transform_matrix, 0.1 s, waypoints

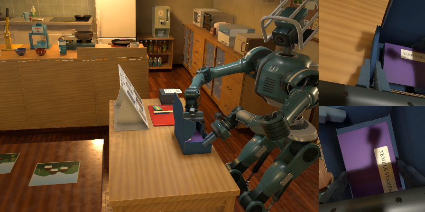R 478 12 120, 1 31 -95, 100 0 1, 100. L 445 129 138, 73 0 -68, 1 -100 0, 9. Base. Camera 864 1282 847, -15 -90 -40, -99 16 3
right matrix: -0.006 1.000 0.013 0.478 0.952 0.002 0.305 0.012 0.305 0.014 -0.952 0.120; gripper: 0.100
left matrix: 0.684 0.006 0.729 0.445 0.006 -1.000 0.002 0.129 0.729 0.003 -0.684 0.138; gripper: 0.009
base: 0.000 0.000 0.000

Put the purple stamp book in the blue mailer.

right matrix: -0.004 1.000 0.021 0.478 0.951 -0.002 0.309 0.012 0.309 0.021 -0.951 0.104; gripper: 0.094
left matrix: 0.685 0.009 0.729 0.445 0.006 -1.000 0.006 0.129 0.729 0.001 -0.685 0.138; gripper: 0.007
